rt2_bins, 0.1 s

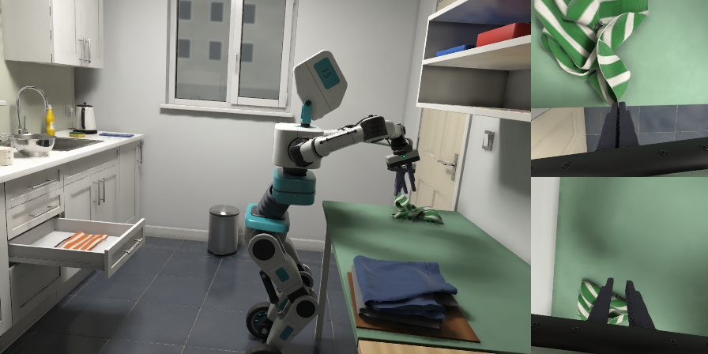R 530 -144 972, 34 0 -94, -94 1 -34, 24. L 589 200 871, -4 -2 -100, -100 -8 4, 2. Base. Camera -88 -1929 1353, 0 98 -20, 100 2 7

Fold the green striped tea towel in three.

0 128 128 128 128 128 128 208 126 126 135 127 122 128 248 128 128 128
